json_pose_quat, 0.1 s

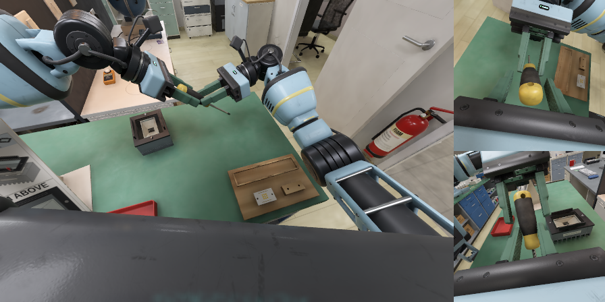R 530 95 226, -45 85 -26, 88 47 0, 28. L 515 125 243, 33 -63 -70, -89 -46 0, 56. Base. Head 4 55. Camera 164 4 489, 58 4 -82, 6 -100 0
{"right": {"position": [0.530, 0.095, 0.226], "rotation": [0.522, -0.407, -0.680, -0.316], "gripper": 0.028}, "left": {"position": [0.515, 0.125, 0.243], "rotation": [0.199, 0.788, -0.477, 0.333], "gripper": 0.056}, "base": [0.000, 0.000, 0.000], "head": [0.065, 0.956]}

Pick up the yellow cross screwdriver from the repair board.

{"right": {"position": [0.529, 0.095, 0.226], "gripper": 0.000}, "left": {"position": [0.514, 0.125, 0.243], "rotation": [0.197, 0.787, -0.479, 0.336]}, "head": [0.063, 0.954]}
